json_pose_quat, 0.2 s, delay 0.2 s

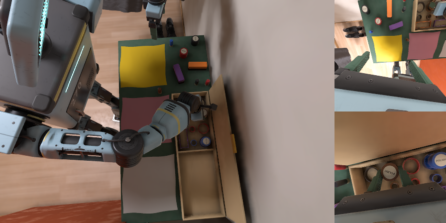R 598 58 67, 41 12 -91, 29 -96 1, 43. L 334 274 371, 0 0 -100, 0 -100 0, 110. Base. Camera 491 -236 1039, -6 26 -96, 97 23 0
{"right": {"position": [0.598, 0.058, 0.067], "rotation": [0.029, -0.965, -0.146, -0.216], "gripper": 0.043}, "left": {"position": [0.334, 0.274, 0.371], "rotation": [0.000, -1.000, 0.000, 0.000], "gripper": 0.110}, "base": [0.000, 0.000, 0.000]}

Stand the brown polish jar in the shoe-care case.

{"right": {"position": [0.598, 0.060, 0.064], "gripper": 0.030}}
